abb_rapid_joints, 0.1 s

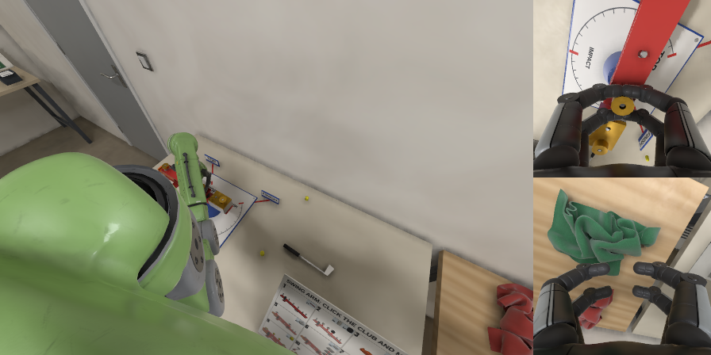R joints 72 -3 86 15 139 120 -41, 227 -644 195, 0 0 -100, -31 95 0, 28, tips 18 -22 130, 18 22 130, -18 22 130, -18 -22 130. L joints 48 -7 50 69 59 -147 -150, 358 508 164, 0 0 -100, 95 33 0, 0, tips 19 6 130, 18 -5 131, -18 -4 130, -18 7 129. Torso joints 811. Base. Camera 96 37 851, 52 31 -79, 51 -86 0
T_ROB_R: MoveAbsJ [72.0,-3.1,85.7,14.8,139.1,120.3,-41.3], vmax, fine, tool0;
T_ROB_R: g_MoveTo 28.2;
T_ROB_R: Set_thumb [18.4,-22.3,130.3];
T_ROB_R: Set_index [18.4,21.9,130.4];
T_ROB_R: Set_middle [-18.4,21.6,130.3];
T_ROB_R: Set_ring [-18.4,-22.1,130.4];
T_ROB_L: MoveAbsJ [48.2,-7.1,50.5,69.0,59.3,-147.2,-149.7], vmax, fine, tool0;
T_ROB_L: g_MoveTo 0.0;
T_ROB_L: Set_thumb [18.9,5.5,130.2];
T_ROB_L: Set_index [18.4,-5.4,130.8];
T_ROB_L: Set_middle [-18.4,-4.0,130.0];
T_ROB_L: Set_ring [-18.4,6.6,129.5];
Set_torso [811.5];
Set_base [0.0,0.0,0.0];

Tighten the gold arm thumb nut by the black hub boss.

T_ROB_R: g_MoveTo 28.4;
T_ROB_R: Set_index [18.4,22.5,130.5];
T_ROB_R: Set_middle [-18.4,21.6,130.8];
T_ROB_R: Set_ring [-18.4,-22.4,130.8];
T_ROB_L: MoveAbsJ [48.2,-7.1,50.7,68.7,59.5,-147.3,-149.2], vmax, fine, tool0;
T_ROB_L: g_MoveTo 11.2;
T_ROB_L: Set_thumb [18.9,14.5,131.2];
T_ROB_L: Set_index [18.4,-15.4,130.8];
T_ROB_L: Set_middle [-18.4,-15.0,131.0];
T_ROB_L: Set_ring [-18.4,14.6,130.5];
Set_base [-0.1,0.0,0.0];
